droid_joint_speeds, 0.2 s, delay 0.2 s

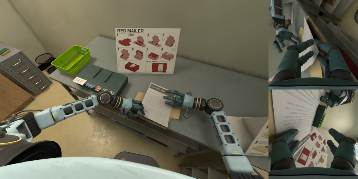R joints 5 25 -8 88 100 -70 -103, 475 -117 866, 23 94 -24, -24 30 92, 78, tips 18 -46 131, 19 48 131, -19 48 131, -19 -48 131. L joints 21 48 -55 111 91 -41 -43, 375 16 841, 7 -85 -53, -32 48 -82, 0, tips 19 6 130, 19 -5 130, -19 -6 130, -19 6 130. Torso joints 706. Base. Head 10 54. Camera 124 13 1396, 57 10 -81, 18 -98 0

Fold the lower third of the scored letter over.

[0.01, 0.00, 0.00, -0.02, 0.00, -0.01, -0.01, 0.24, 0.002, -0.024, -0.002, 0.000, 0.000, 0.000, 0.000, 0.000, 0.000, 0.000, 0.000, 0.000, 0.01, -0.01, 0.00, 0.00, -0.01, 0.00, 0.02, 1.00, 0.000, 0.000, 0.000, 0.000, 0.000, 0.000, 0.000, -0.003, 0.006, 0.000, -0.005, -0.008, -0.001, 0.000, 0.000, 0.00, 0.00, 0.00]
